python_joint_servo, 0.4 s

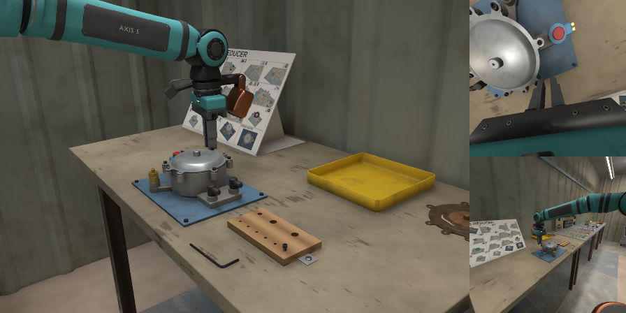R joints 4 14 92 0 75 14, 775 -52 83, 0 0 -100, 31 95 0, 12. Base. Camera 193 -791 383, 63 70 -34, 74 -68 -5
arm.servo_j([0.075, 0.247, 1.604, 0.006, 1.303, 0.236])
arm.gripper.move(0.012)
base.move(0.000, 0.000, 0.000)

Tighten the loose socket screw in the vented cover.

arm.servo_j([0.065, 0.230, 1.627, -0.001, 1.295, 0.247])
arm.gripper.move(0.013)
base.move(0.000, 0.000, -0.002)
